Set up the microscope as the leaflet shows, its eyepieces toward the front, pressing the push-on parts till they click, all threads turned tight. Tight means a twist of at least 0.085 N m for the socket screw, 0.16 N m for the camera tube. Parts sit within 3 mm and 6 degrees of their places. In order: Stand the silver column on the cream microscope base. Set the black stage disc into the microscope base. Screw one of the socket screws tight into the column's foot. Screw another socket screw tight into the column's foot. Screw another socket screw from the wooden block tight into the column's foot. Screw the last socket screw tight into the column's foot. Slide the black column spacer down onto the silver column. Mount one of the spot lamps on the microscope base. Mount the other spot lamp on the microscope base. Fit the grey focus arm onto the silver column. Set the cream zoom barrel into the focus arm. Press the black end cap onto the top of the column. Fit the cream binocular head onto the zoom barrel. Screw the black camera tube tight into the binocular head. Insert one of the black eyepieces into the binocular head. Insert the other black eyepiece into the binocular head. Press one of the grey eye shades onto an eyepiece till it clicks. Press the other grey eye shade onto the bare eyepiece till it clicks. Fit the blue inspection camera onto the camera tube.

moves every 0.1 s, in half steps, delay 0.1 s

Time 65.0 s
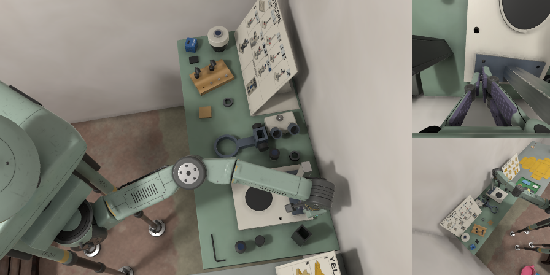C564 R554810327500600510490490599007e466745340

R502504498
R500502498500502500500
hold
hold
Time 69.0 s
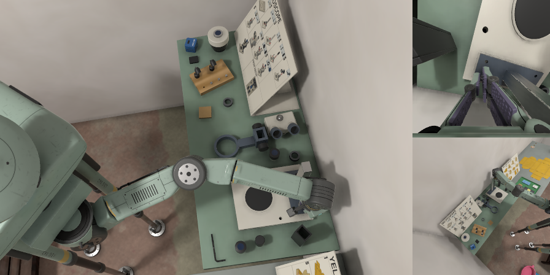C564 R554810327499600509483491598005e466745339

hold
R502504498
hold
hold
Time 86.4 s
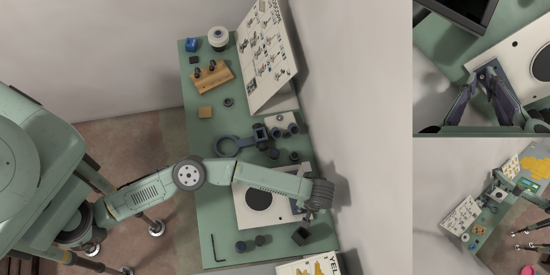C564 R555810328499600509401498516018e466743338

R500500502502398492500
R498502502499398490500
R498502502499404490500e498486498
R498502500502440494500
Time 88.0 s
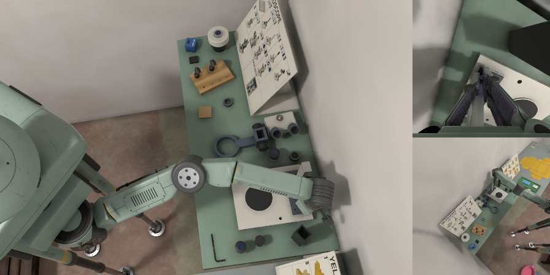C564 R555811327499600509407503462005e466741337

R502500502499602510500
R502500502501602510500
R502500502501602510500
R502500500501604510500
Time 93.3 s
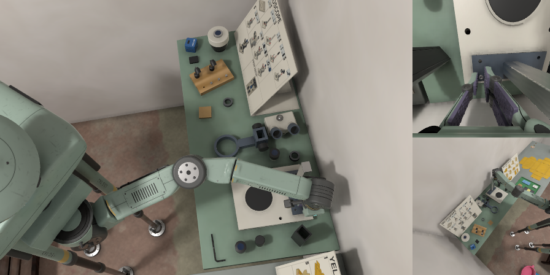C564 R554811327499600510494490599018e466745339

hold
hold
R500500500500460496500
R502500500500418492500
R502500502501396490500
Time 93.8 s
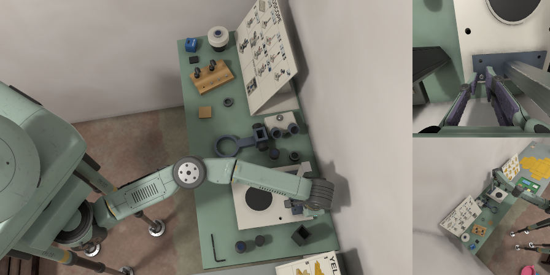C564 R554811327499600509476491597018e466745339

R502500502502398492500e501490488
R500500500502396492500
R500500500501396490500
R500500502501396490500
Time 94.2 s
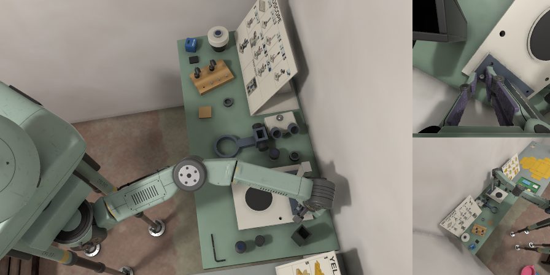C564 R555810327499600510417493555018e467743337

R500500504499398490500
R500500502499396490500
R500500502501396490500
R500502502501396490500
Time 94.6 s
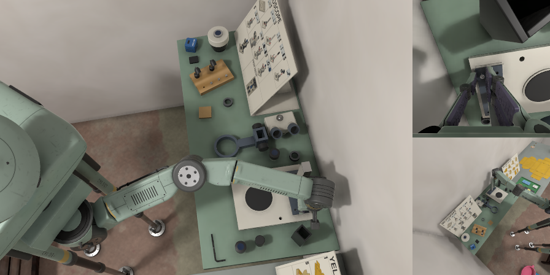C564 R555810328499600509401500485018e467742337

R498502502501404490500
R498502500500436494500
R500502500500474498489
hold
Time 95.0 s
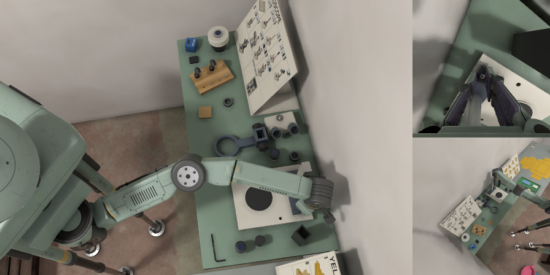C564 R554810328499600509424505435018e466741337

hold
hold
hold
R500502502
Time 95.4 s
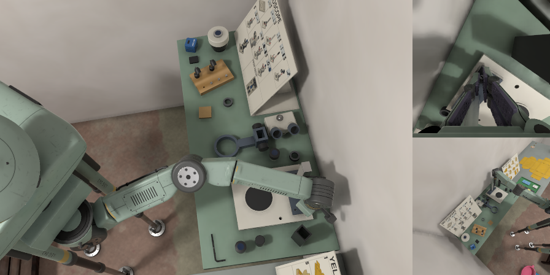C564 R554810327499600509424505435006e466741337

R500502502500522502497
R502502502500562506500
R502502500500590508500
R502502500500602508500
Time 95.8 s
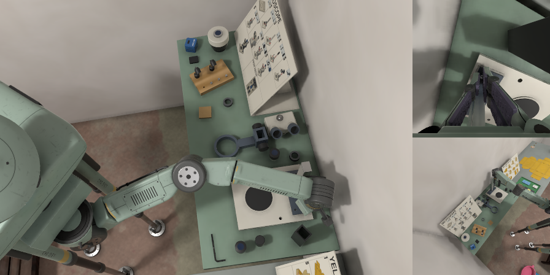C564 R555810327499600509406502466005e467742337

R502502500501604510500
R502502500501604510500e500502498
R502502500499602510500
R500502500499602510500
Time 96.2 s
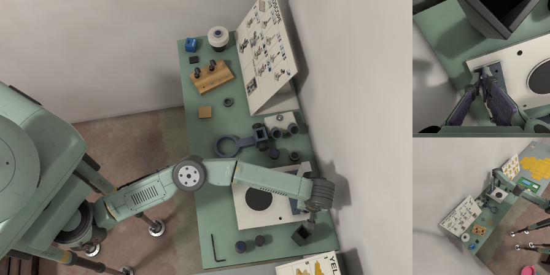C564 R555811327499600509407496537004e467743338

R500502500499604510500
R500502500501604510500
R500502500500580508512
R502502500500542504500
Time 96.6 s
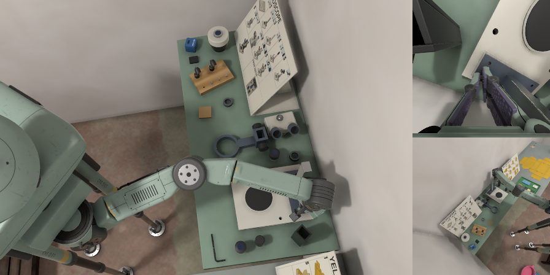C564 R554811327499600510455491589008e467744339

hold
hold
hold
hold
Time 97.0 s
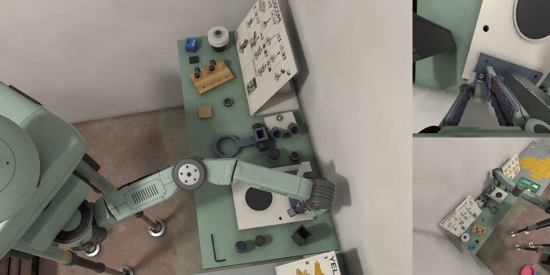C564 R555810327499600510457491590018e467745338

hold
hold
R500502500500458496500
R500500502500416492500
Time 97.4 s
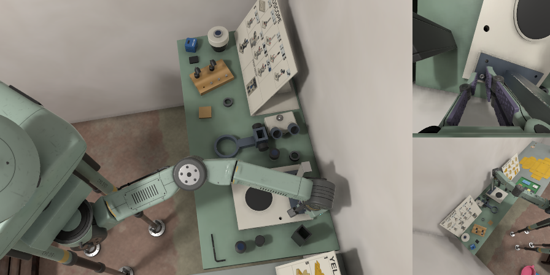C564 R555811327499600510441492580018e467745338

R500500504501396490500
R500500502501394490500
R500502502501396490500
R500502502499400490500
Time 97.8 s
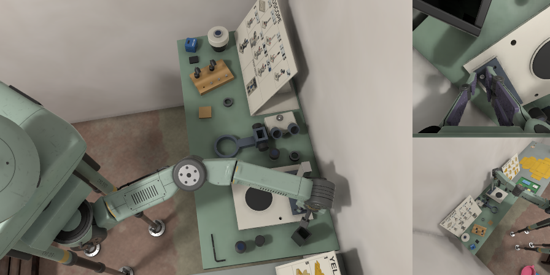C564 R555810327499600510404496528018e467744338

R500502502500436494500
R502502500500476498500
hold
R502502500500500500489
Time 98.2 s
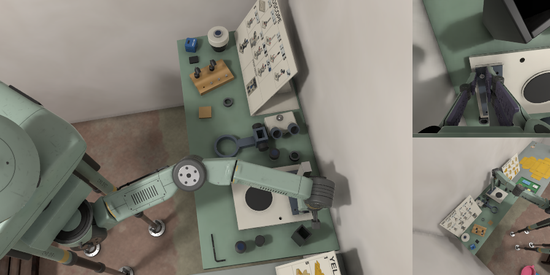C564 R555810328499600509400499500018e467743338

R500502500
hold
hold
hold
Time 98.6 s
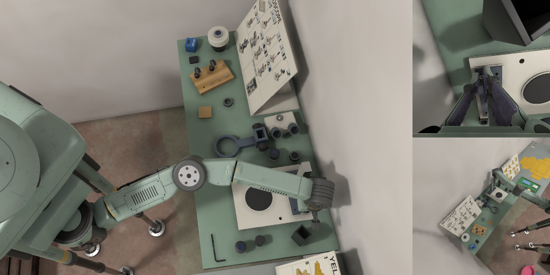C564 R555811327499600509400499500006e467743338

R502502502500500498497
R502502502500504500500
R502502502500528502500e500496496
R502502502500550504500
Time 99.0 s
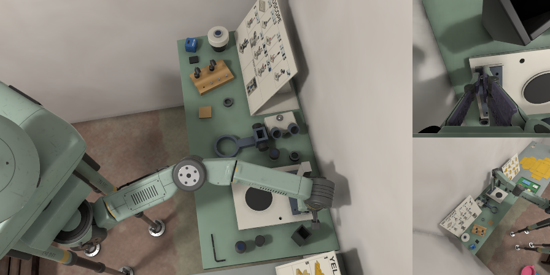C564 R555811327499600509400498507005e467743337

R502502502500542502500
hold
R502500502502504500500
hold
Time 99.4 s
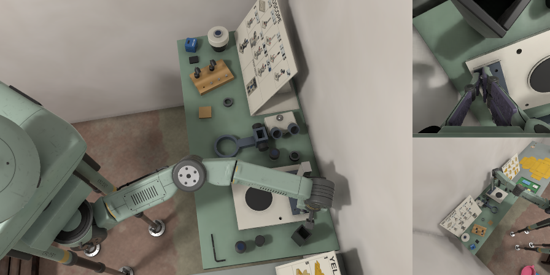C564 R555811327499600509403497524004e467743338

hold
R502502502500530502500
R502502502500560504500
R500502500498576506500
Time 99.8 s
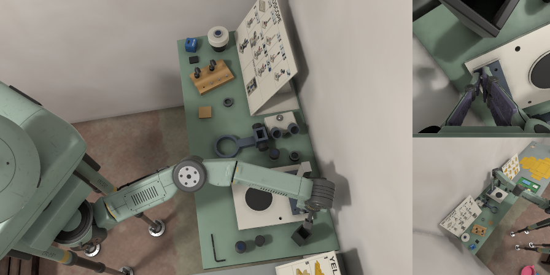C564 R555811327499600509412495548004e467743338

R500502500500572506512
R502502502500550504500
R502502502
hold
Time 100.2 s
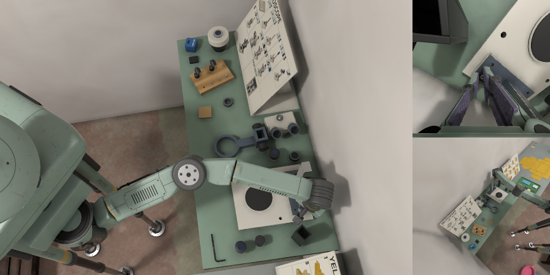C564 R555811327500600509430493571018e466744338

hold
R500502500
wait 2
R500502502500480500500
R500502502502460498489
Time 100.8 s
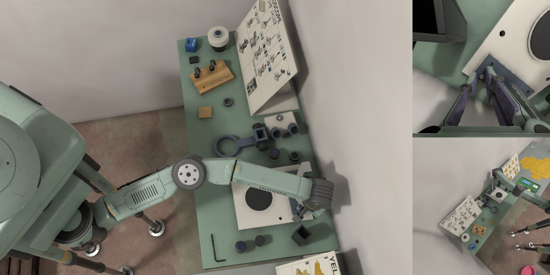C564 R555810327499600509424493564018e467744338

R500502500502468498500
R500502500500486498500
hold
hold
